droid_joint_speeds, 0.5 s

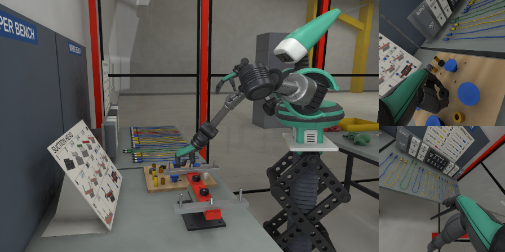R joints 18 55 38 114 64 -111 0, 377 -481 304, 0 0 -100, 100 0 0, 96, tips 15 -12 123, 21 106 124, 4 106 125, -13 107 122, -28 104 102. L joints -66 133 38 109 40 -35 88, 511 201 19, 1 0 -100, -99 12 -1, 11, tips 15 -29 124, 15 -67 125, 6 -44 71, -10 -40 63, -21 -39 57. Torso joints 310. Base. Camera 279 1348 463, 18 -96 -20, -98 -18 1

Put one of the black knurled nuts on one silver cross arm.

[0.00, 0.00, 0.00, 0.00, 0.00, 0.00, 0.00, 0.00, 0.000, 0.000, 0.000, 0.000, 0.000, 0.000, 0.000, 0.000, 0.000, 0.000, 0.000, 0.000, 0.000, 0.000, 0.000, 0.68, -0.25, -0.25, 0.26, 0.61, -0.04, -0.58, 1.00, 0.000, 0.000, 0.000, 0.000, 0.002, 0.000, 0.000, 0.000, -0.009, 0.000, 0.000, -0.005, 0.000, -0.002, -0.008, 0.000, 0.000, 0.000, 0.000]
